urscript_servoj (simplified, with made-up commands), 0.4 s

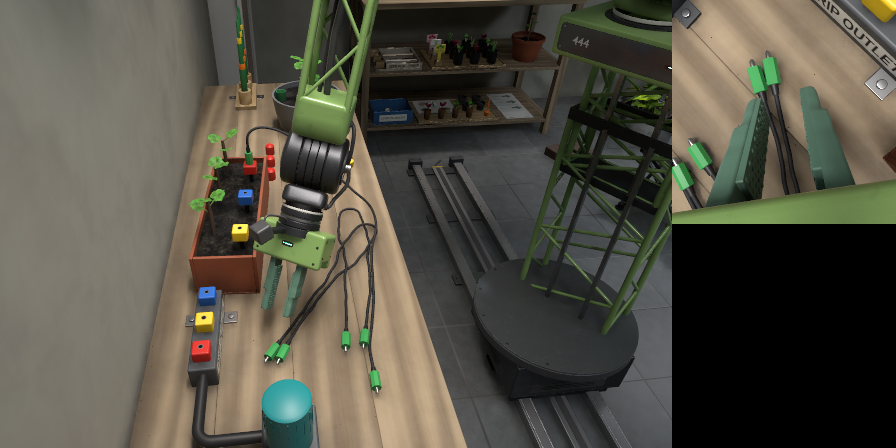R joints 5 65 101 133 23 17, 978 -6 52, 50 25 -83, 47 -88 2, 26. Torso joints 883. Base. Camera 1237 485 646, -48 -63 -61, -80 60 0
servoj([0.0829, 1.1396, 1.7633, 2.3158, 0.4054, 0.2882])
rq_move(190)
set_torso([0.883])
set_base([0.000, 0.000, 0.0000])

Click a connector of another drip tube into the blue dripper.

servoj([0.0819, 1.1483, 1.7615, 2.3477, 0.4238, 0.2741])
rq_move(189)
set_base([0.000, 0.000, 0.0003])
